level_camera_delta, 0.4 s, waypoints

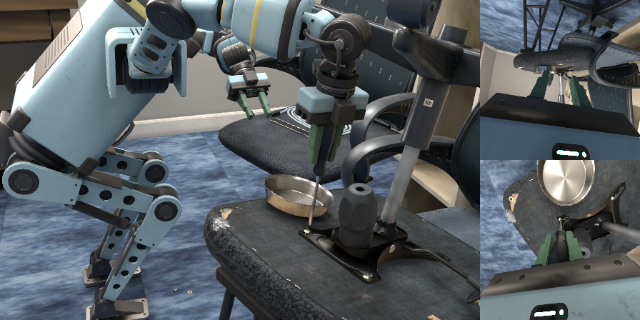R 149 408 848, -10 99 3, 90 8 42, 26. L 57 520 1331, 29 50 -82, 94 0 34, 40. Camera 1227, 1 44 90, 100 -1 0

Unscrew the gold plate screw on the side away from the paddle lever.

R504500501494561501474 L500500500500500500500
